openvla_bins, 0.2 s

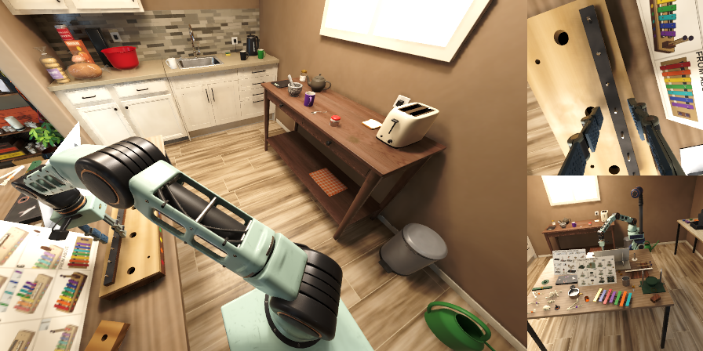R -541 213 627, -1 70 71, -92 26 -27, 46. Base. Camera 1493, 0 -70 -71

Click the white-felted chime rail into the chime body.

140 118 116 128 127 127 85 128 128 128
